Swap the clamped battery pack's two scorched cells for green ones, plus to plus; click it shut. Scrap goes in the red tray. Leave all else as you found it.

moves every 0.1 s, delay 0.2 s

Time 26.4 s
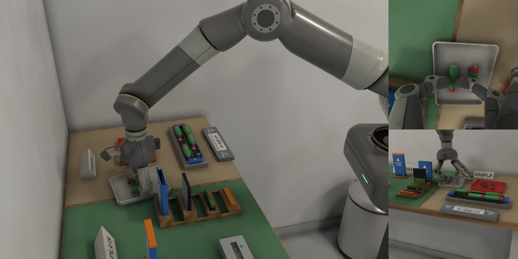C529 R459673480499600503461497592010t500482658i530625657m500514661r470624657e538545466

R501500499t500509495i500493506m500488492r500492507
R501491500i500492506r500492507
R500481500t500510495i500492506m500487493r500492506
R499470500i500492506r500492506
R500463501i500492505r500493505
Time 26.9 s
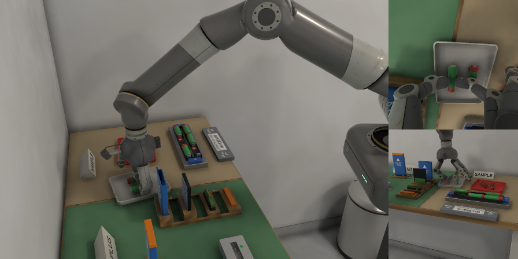C529 R459672479499600503461497592009t500481658i530617663m500513660r470618663e539544466

R505457505i500492505r500493505
R511456512i500492505r500496503
R522470524i500492505
R530486535i500493504r500500499
R535496539500497499500
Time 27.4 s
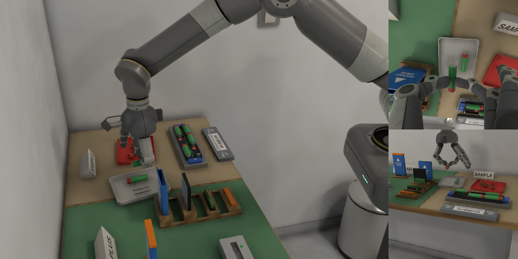C529 R462650483498600503461496592009t500481659i530604672m500513660r470608671e547533465

R535499539501493500500
R535500538502485500500e522486521
R535500538503476500500i500498501
R532500535505470500500
R528500530505467500500
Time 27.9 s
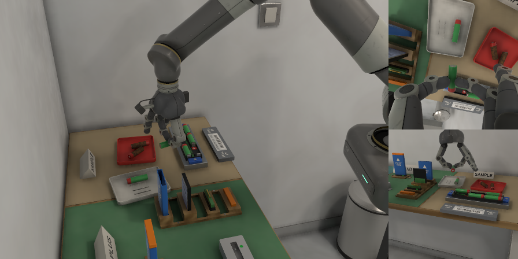C529 R482648505497600505445494584009t500481659i530599675m500513660r470602674e559523474

R526500527505465501500
R525501528504465502500
R522506524504466503500
R517513518504466503500
R511522511503466503500
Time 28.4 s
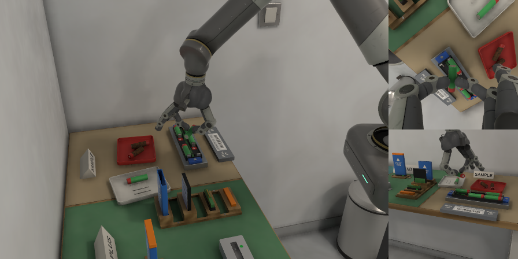C529 R497648521489599510406486532009t500481659i530597676m500513660r470602674e572516484

R505528506502469503500
R502526502501477503500
R501519500500485502500
R500509500500492502500
hold
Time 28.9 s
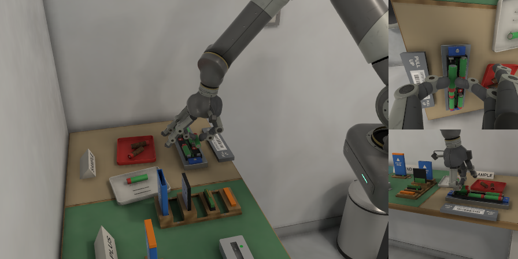C529 R500661525479598505404481478009t500481659i530597676m500513660r470602674e578520497

R500500499
hold
hold
R499501499
R498503498
R498505499
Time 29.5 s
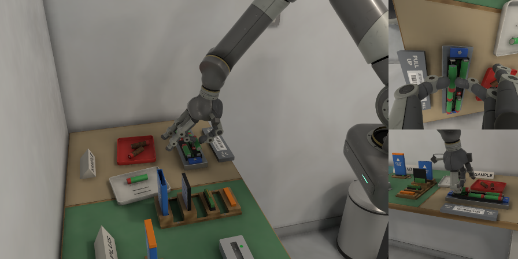C529 R500662525477597504406479474009t500481659i530597676m500513660r470602674e579522500

R499506500
R500505499
R501504498
R501503499
R500503500498500499500
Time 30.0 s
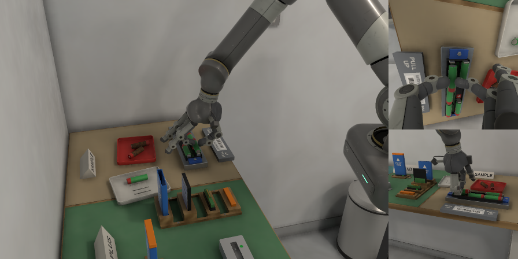C529 R500665525477597504406479474009t500481659i530597676m500513660r470602674e577523501

R500504501495500498500
R500506502494500498500
R500506502495500499500
R500508501497500500500
R500510501497500500500
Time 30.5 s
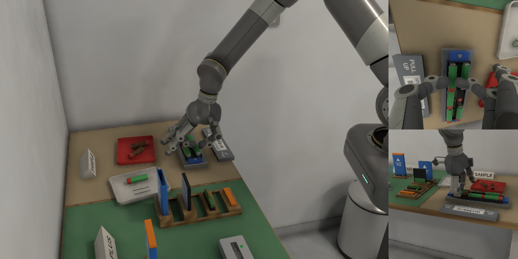C529 R500666524479598499405480475009t500481658i530597676m500513660r470602674e577526505

R500510501t500510494m500487495r500506496
hold
R500506501
hold
hold
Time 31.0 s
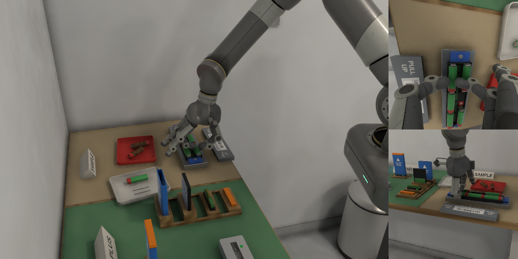C529 R500668524479598495405479476009t500481658i530597676m500514659r470602674e578528508

R500504501t500505497m500493498r500503498
R500502501500500499500t500499500m500499500r500501500
R500501501t500498500m500501500
R500498501t500497500m500503500e503500503
R500491500t500496500m500505500r500501500e506496501
R499484499500503500500i500510494m500506500r500508495e504491493
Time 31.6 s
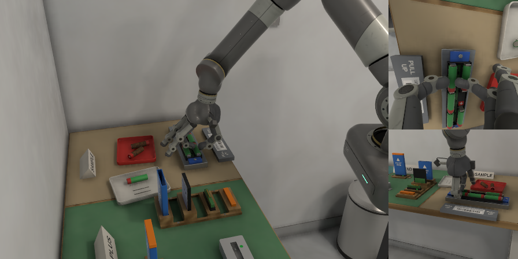C529 R500668525480598495405480476011t500480658i530597676m500514660r470603674e578528508

R490481491500513500500i500516490r500511492
R480482484500523500500i500520487r500516488
R471488477500527500500i500516489m500502501r500512491
R466493473500528500500i500512491r500509493
R464497471501528500500i500507494r500505496
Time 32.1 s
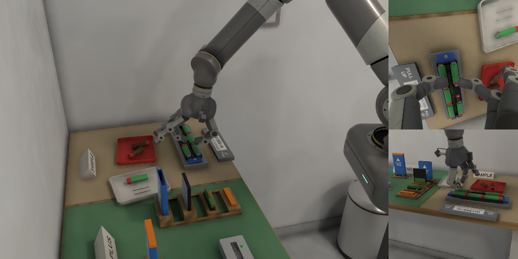C529 R494660520479598500402479500020t500477658i530615665m500520660r470614666e577523501

R463499471501528500500r500506495
R462500470501528500500i500502498
R461500470501528501500
R462501470501528501500
R462502470501529500500r500502498
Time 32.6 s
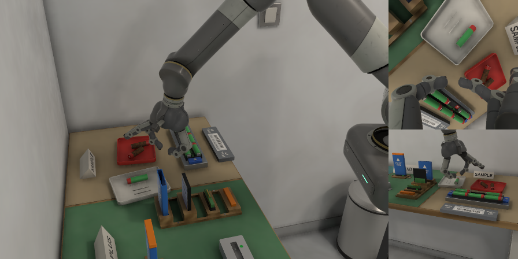C529 R473659505482598510416480551022t500476658i530624657m500521660r470623659e559525479

R465507473501529500500
R470512477501527500500r500502498
R482515486501520501500
R494517495501513501500r500503497
R500512501500506501500
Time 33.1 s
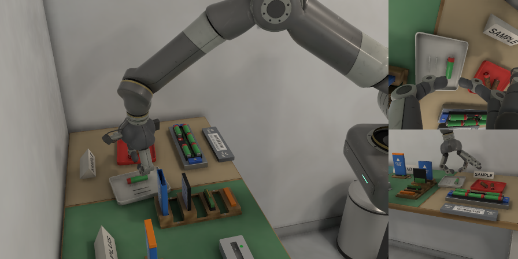C529 R455663490491598519454479586022t500476658i530624657m500521660r470622659e542538459

hold
hold
hold
R500507500500500500500
R500514501500501500500
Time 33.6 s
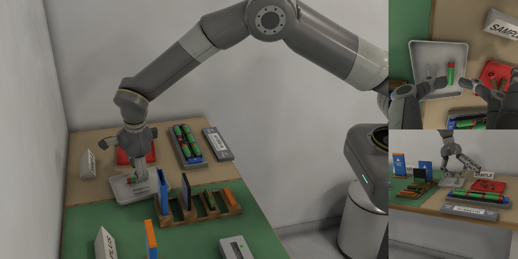C529 R455667490491598520461478590022t500476658i530624657m500521660r470622659e539542456

R500515501
R500512500
R501507500
hold
hold
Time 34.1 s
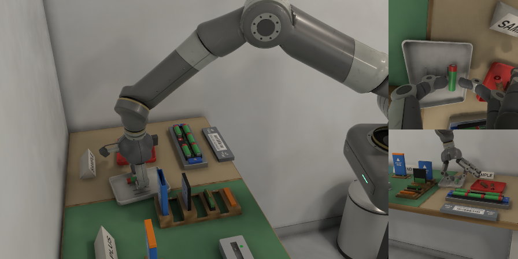C529 R455673490492598520462479590022t500476658i530624657m500521660r470622659e537546457

hold
Rt500505500m500495500r500503498
R500501500
Rt500505500m500495500
R500501500t500504500m500495500
Rt500503500m500495500
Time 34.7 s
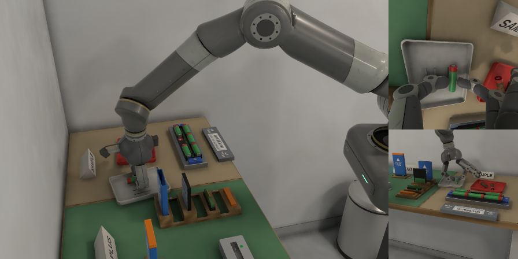C529 R455673490492598520462478590014t500480658i530624657m500517660r470624658e537546457

Rt500504500m500495500
Rt500501498m500496497r500499501
Rt500504496i500494505m500491494r500494505
R500500500t500507494i500493506m500487491r500493506
R500492500500501500500i500492506r500492506
R500483500500504500500t500509495i500492506m500486493r500492506
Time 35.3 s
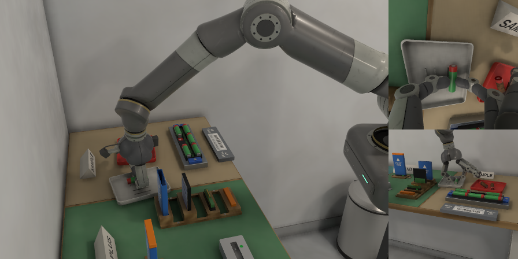C529 R455673490492598520462478590010t500481658i530623658m500514660r470623658e537546457

R502474503500513501500i500492506r500492506
R505469508500523501500i500492505r500492505
R510471516499529501500i500492505r500492505e506489499
R515478524499531502500i500492505m500486492r500492505e506491504
R520486532500532502500i500492505r500492505e504494505
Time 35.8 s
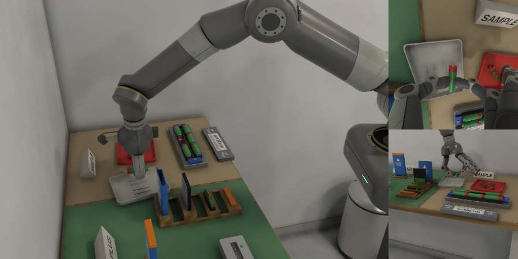C529 R456663492495598521481478596009t500481658i530610668m500514661r470611668e539542454

R523491536500532501500i500492504r500492504
R525495538501531501500i500493503r500493503
R526498540501530501500i500495502r500494503
R526499540501530501500i500496502
R526500540501529501500
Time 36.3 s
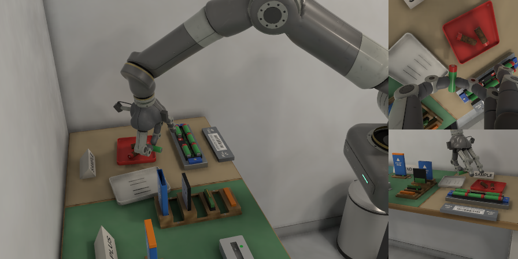C529 R466656507503598521535479591009t500481658i530599674m500514661r470599674e541538457

R527502540501530501500
R526502539502530501500
R523505536502529501500
R519509530502527500500
R511513518502519500500
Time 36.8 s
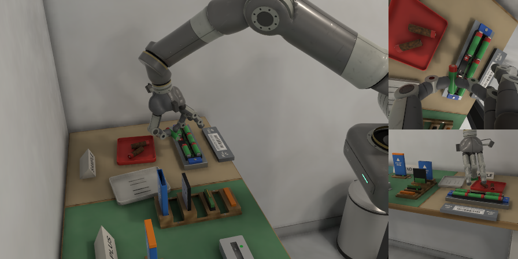C529 R482656532513597518583479551009t500481658i530594676m500514661r470595676e541541465

R503515505501511500500
R500510499501505500500
R500503500
hold
hold
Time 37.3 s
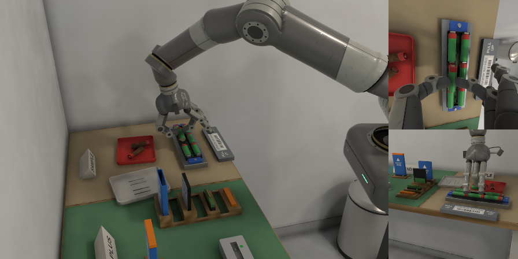C529 R488662540518597515595479522009t500481658i530594677m500514661r470595676e538548469

R501502500499500500500
R502504500
R502506500
R501506499
R500505499
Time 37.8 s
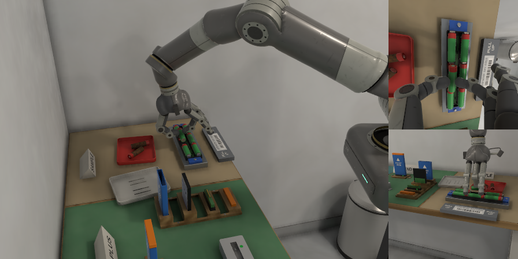C529 R488663540518597515595479522009t500481658i530594677m500514661r470595676e538548469

R500504499499500500500
R501503499
R501503499498500500500
R500504500495500499500
R499505501493500498500
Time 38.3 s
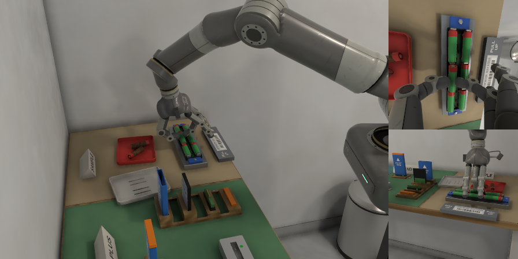C529 R488666540518597514595479522009t500481658i530594677m500514661r470595676e537550470

R500506501495500499500
R500507501497500500500
R500509500498500499500
R500510500498500499500
hold
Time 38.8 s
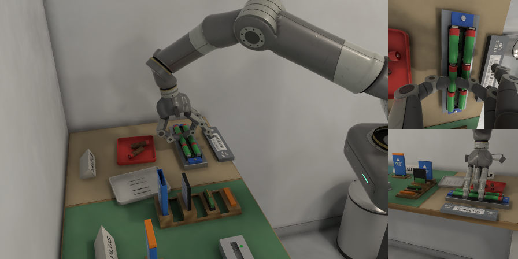C529 R488667540520598506595480524010t500481658i530594677m500514660r470595676e537553475

hold
hold
R500503500t500504498m500492497
R500501500t500499500m500499500
R500500500t500498500m500501500
R500497500t500497500m500503500
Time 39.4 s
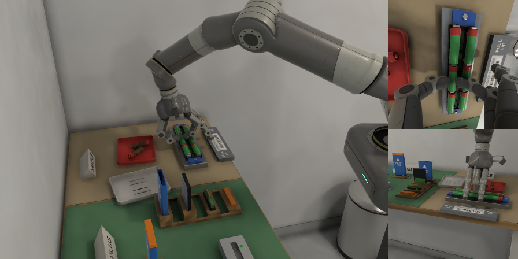C529 R488669540520598504595479524010t500481658i530594677m500514660r470595676e537554476

R500491500500500501500t500496500m500505500
R501485501500500503500i500514493m500506500r500513493
R503481501498500508500i500520489r500517491
R505479501497500513500i500519489r500520487
R505482501498500513500i500515489r500516489
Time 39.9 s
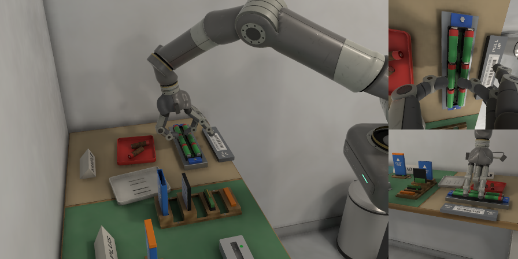C529 R488664540517599504595483524019t500477658i530602673m500519660r470601673e538551476

R503487501498500509500i500511491r500513490
Ri500508493e510489506
R500499500500500501500r500503497
Ri500503498r500502498
Rr500503497
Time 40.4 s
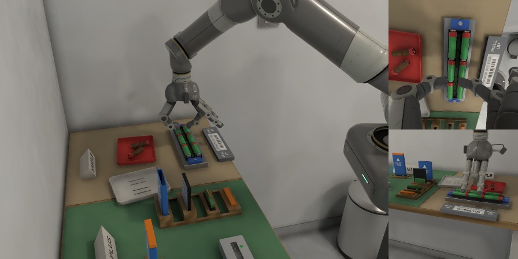C529 R490657540501600500597499525021t500477658i530622659m500521660r470622659e547537478

Rt500500501r500504496
Rt500492508i500495504m500508507r500499500
Rt500473519i500485512m500529518r500491507
Rt500448520i500476516m500547519r500480513
Rt500445511i500473516m500553510r500476513
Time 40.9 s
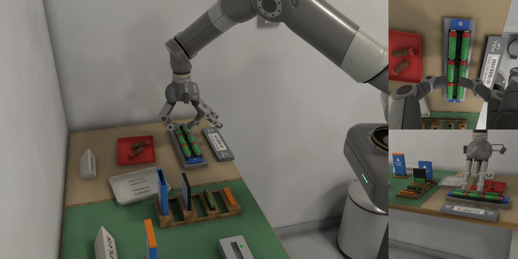C529 R489657540500600501597499525030t500473663i530622660m500526665r470618663e547537478

Rt500456500i500479510m500536501r500483508
Ri500489505m500518498
Rt500488497m500511498r500498500
Rt500495498r500499500
R501500500t500502499i500495500m500498499r500495500
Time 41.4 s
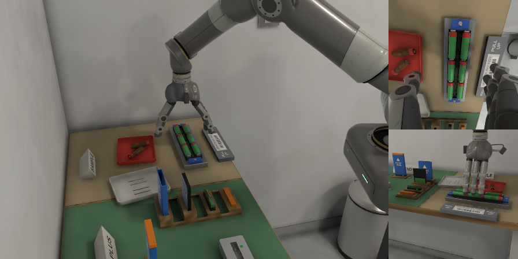C529 R490657540500600501597499525150t500411677i530592677m500584679r470591678e547537478

R506500501t500511499i500487500m500489499r500488500
R511500502t500511500i500488500m500489500r500489500
R516500503499500500500t500510499i500489499m500490499r500489499
R520500504t500508500i500489500m500489500r500489500
R525500505t500507500i500488500m500489500r500489500
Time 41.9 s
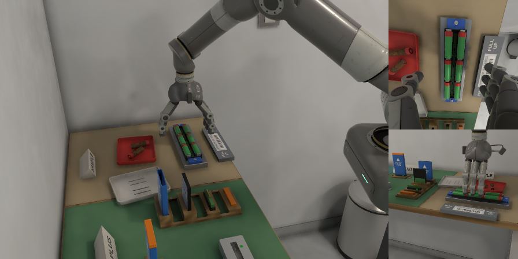C529 R493657541500600500597500525136t500418676i530578678m500578678r470579679e548536478

R528499505t500506500i500487500m500488500r500488500
R530500505t500507500i500488500m500489500r500489500
R531501505t500508499i500488500m500489500r500489500
R529504504500500500500t500509499i500488500m500488500r500488500
R524508504t500509499i500488500m500488500r500488500
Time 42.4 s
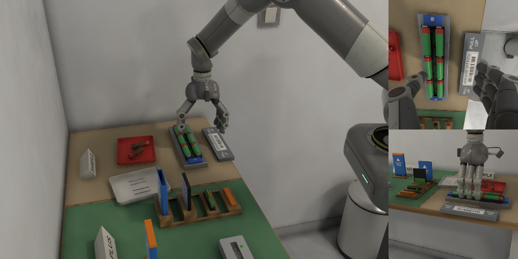C529 R508657543500600500597500525108t500429677i530560678m500560678r470561678e554530479

R518512503t500510500i500488500m500488500r500488500
R513513503t500511500i500495500m500495500r500495500
R508513501t500511500i500495500m500495500r500495500
R503511500t500511500m500496500r500496500e500504506
R500507500t500512500
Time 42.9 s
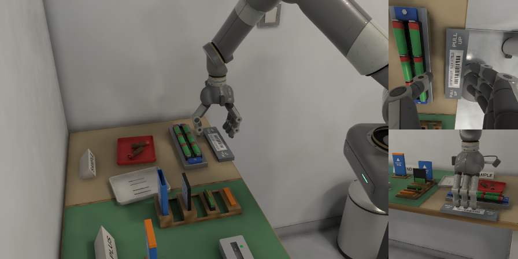C529 R518663545500600500597500525080t500442676i530545678m500546678r470546678e557527482

Rt500503500i500497500
Rt500502500i500499500
Rt500502500i500499500m500498500r500498500
R500501499t500503500i500501500m500500499r500499500
R501507500t500504500i500498500m500498500r500497500
R502514500t500509499i500496499m500496499r500495499
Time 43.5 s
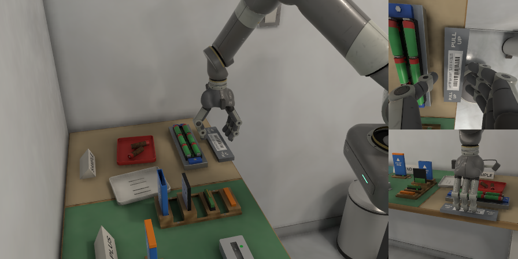C529 R519665545500600500597500525066t500453676i530541678m500542678r470542678e557529484

R502516501500501500500t500502500i500501500m500501500r500501500
R501513500i500502500r500502500
R500508500
hold
Rt500499500
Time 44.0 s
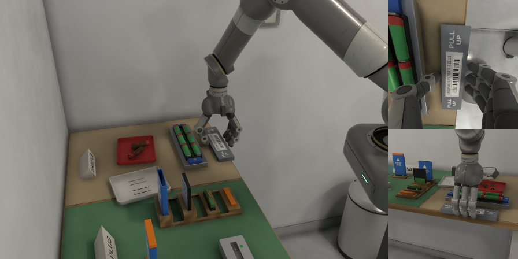C529 R519672545500600500597500524061t500457676i530541678m500541678r470541678e555532486

hold
Rt500504500i500496500m500496500r500496500
Rt500505500i500495500m500495500r500495500
R500500500t500505500r500495500
R500501500t500505500i500495500m500495500r500495500
Rt500501500i500495500m500495500r500495500
R501501500i500501500m500501500r500499500
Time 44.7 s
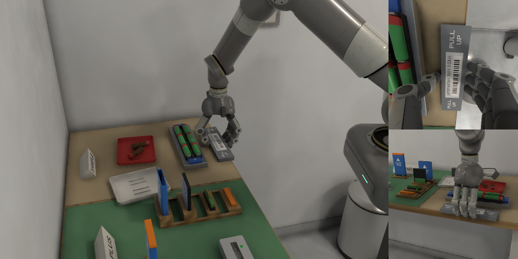C529 R519672545500600500597500524056t500459676i530538678m500538678r470538678e555532486

Rt500513497i500495499m500496499r500495499
Rt500525493i500489498m500490498r500489497
Rt500533488i500484496m500484496r500483495
R500500500t500531489i500483496m500484496
R500492500t500531490i500482496m500483496r500482496
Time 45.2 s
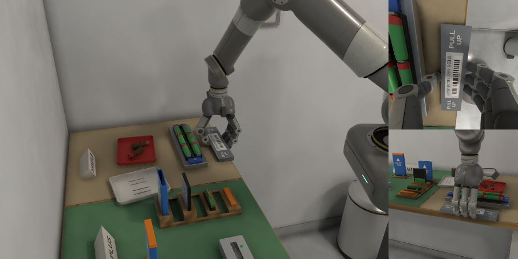C529 R519672545500600500597500524052t500461676i530536678m500536678r470536678e555532486

R499481499
R493470498
R483465497
R468473495
R456487492
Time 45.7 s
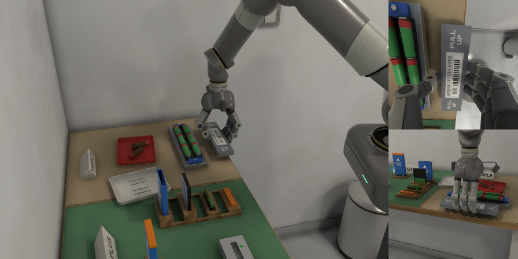C529 R518665545500600500597500524050t500463675i530536678m500536678r470536678e557529483

R451497492
R455503493
R470508495
R485512498
R495509500
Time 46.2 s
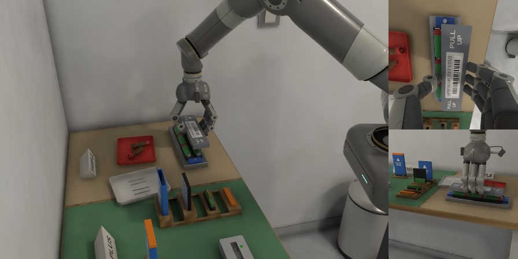C529 R496658541501600500597499524050t500463675i530536678m500536678r470536678e549535479

R499503500
hold
hold
R500504500500499500500
R500508500
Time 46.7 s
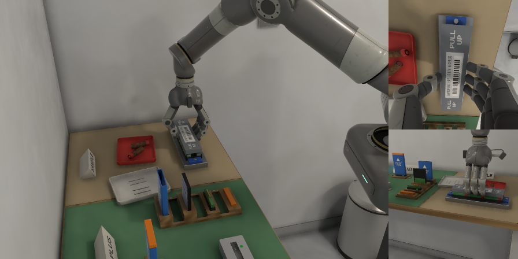C529 R492661541500600500597500524050t500463675i530536678m500536678r470536678e547538479

R500510500
R500509500
R500508500
R500509500
R500509500
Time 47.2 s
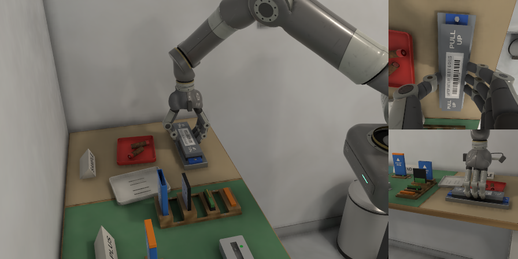C529 R492665541501600500597499525050t500463675i530536678m500536678r470536678e546540480

R500509500
hold
hold
R500506500
R500503500
